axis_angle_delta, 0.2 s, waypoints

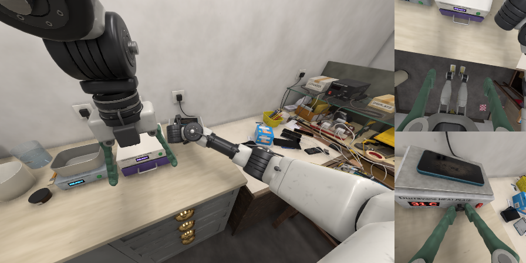R 780 -223 37, 60 -46 -66, -21 -88 43, 22. L 434 11 279, 0 0 -100, 0 -100 0, 124. Head -22 38. Camera 201 -33 548, 73 -29 -61, -37 -93 0

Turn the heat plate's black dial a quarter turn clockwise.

right position: 0.0 0.3 -0.2; rotation: 0.98 -0.20 0.09 5.6; gripper: 1.3
left position: 0.0 0.1 0.0
